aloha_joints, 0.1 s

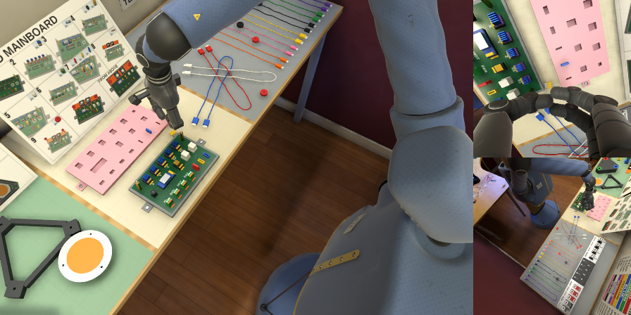R joints 144 13 -135 109 -51 36 -160, 718 -54 825, 8 -6 -99, 92 -38 10, 0, tips 0 -10 158, 15 6 159, -15 6 159. Torso joints 321. Base. Camera 235 357 1618, 27 -44 -85, -83 -56 3
[2.518, 0.234, -2.353, 1.908, -0.887, 0.624, -2.787, 0.00, 0.000, -0.010, 0.158, 0.015, 0.006, 0.159, -0.015, 0.006, 0.159, 0.321, 0.000, 0.000, 0.000]

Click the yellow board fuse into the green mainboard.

[2.510, 0.243, -2.348, 1.912, -0.890, 0.610, -2.742, 0.01, 0.000, -0.015, 0.158, 0.015, 0.013, 0.160, -0.015, 0.013, 0.160, 0.321, 0.000, 0.000, 0.000]
